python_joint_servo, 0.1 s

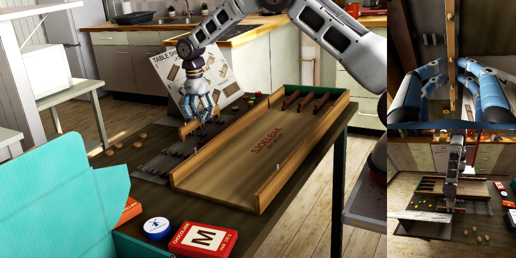R joints 5 44 77 0 59 -4, 959 -64 53, -1 0 -100, 100 -2 -1, 22, tips 19 -19 146, 18 19 147, -18 19 147, -18 -19 147. Torso joints 362. Base. Camera 227 961 543, 55 -74 -39, -82 -55 -12
arm.servo_j([0.096, 0.773, 1.352, -0.005, 1.026, -0.073])
arm.gripper.move(0.022)
arm.move_thumb(0.019, -0.019, 0.146)
arm.move_index(0.018, 0.019, 0.147)
arm.move_middle(-0.018, 0.019, 0.147)
arm.move_ring(-0.018, -0.019, 0.147)
torso.move(0.362)
base.move(0.000, 0.000, 0.000)

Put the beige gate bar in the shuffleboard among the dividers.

arm.gripper.move(0.016)
arm.move_thumb(0.019, -0.016, 0.146)
arm.move_index(0.018, 0.015, 0.147)
arm.move_middle(-0.018, 0.016, 0.147)
arm.move_ring(-0.018, -0.016, 0.147)
